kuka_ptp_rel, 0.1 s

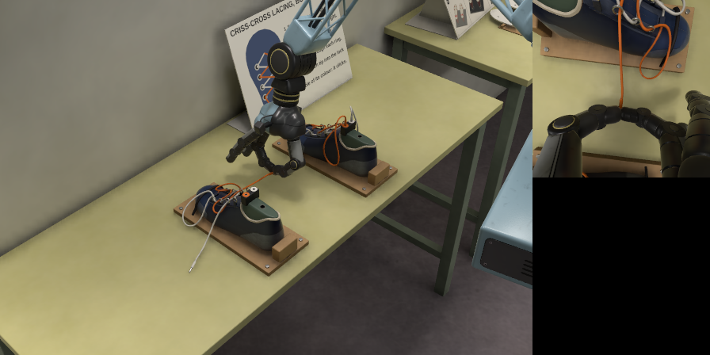R joints 33 64 22 95 -10 28 -5, 717 -124 59, 2 27 -96, 99 -14 -2, 0, tips 0 -11 158, 30 110 168, 0 7 160, -30 110 168. Torso joints 693. Base. Camera 60 969 1087, 41 -66 -63, -86 -52 -2

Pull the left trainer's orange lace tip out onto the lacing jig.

PTP_REL {A1 -1.13, A2 -0.37, A3 -2.06, A4 0.63, A5 -1.78, A6 -2.91, A7 -0.47}
SET_index({index_x 0.0, index_y 1.0, index_z -0.2})
